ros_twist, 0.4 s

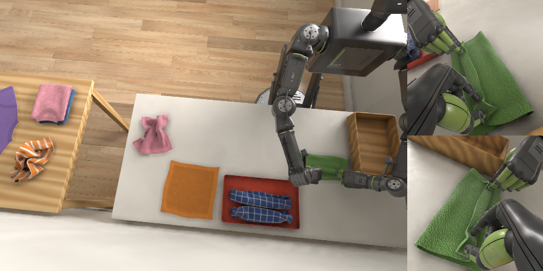R 550 -101 31, -31 1 -95, 0 100 1, 6, tips 16 32 124, 16 63 125, 7 44 70, -10 41 61, -22 40 56. L 552 69 31, -30 0 -95, 0 100 0, 6, tips 15 -32 124, 16 -62 126, 6 -44 71, -10 -41 61, -21 -40 56. Base. Camera 765 -585 1125, -29 -3 -96, -10 99 0

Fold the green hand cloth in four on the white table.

right_twist: {linear: {x: 0.024, y: -0.012, z: 0.008}, angular: {x: -0.01, y: -0.18, z: 0.00}}
right_gripper: {position: 0.021}
right_thumb: {thumb_x: 0.000, thumb_y: 0.000, thumb_z: -0.001}
right_index: {index_x: 0.000, index_y: 0.000, index_z: 0.000}
right_middle: {middle_x: -0.002, middle_y: 0.000, middle_z: 0.006}
right_ring: {ring_x: 0.000, ring_y: 0.001, ring_z: 0.005}
right_little: {little_x: 0.001, little_y: 0.001, little_z: 0.004}
left_twist: {linear: {x: 0.024, y: 0.009, z: 0.008}, angular: {x: 0.00, y: -0.18, z: 0.00}}
left_gripper: {position: 0.021}
left_thumb: {thumb_x: 0.001, thumb_y: 0.000, thumb_z: -0.001}
left_index: {index_x: 0.000, index_y: -0.001, index_z: -0.001}
left_middle: {middle_x: 0.000, middle_y: 0.003, middle_z: 0.003}
left_ring: {ring_x: 0.000, ring_y: -0.001, ring_z: 0.005}
left_little: {little_x: 0.001, little_y: -0.001, little_z: 0.006}
cmd_vel: {linear: {x: 0.000, y: 0.000}, angular: {z: 0.000}}
